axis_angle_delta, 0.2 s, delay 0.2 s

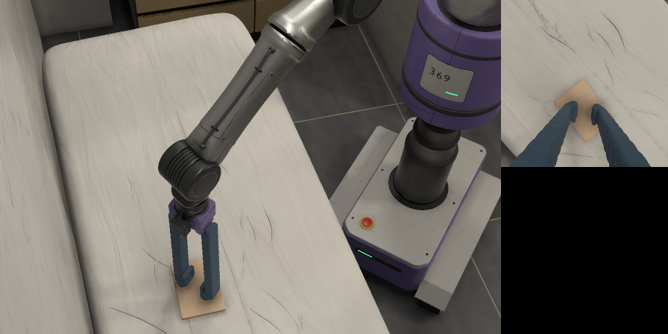R 909 -255 27, 1 0 -100, 0 100 0, 36. Camera 1551 235 1517, -52 -30 -80, -51 86 2

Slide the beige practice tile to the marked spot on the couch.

position: -4.8 -4.2 -0.5; rotation: -0.79 0.58 0.19 0.2; gripper: 3.5
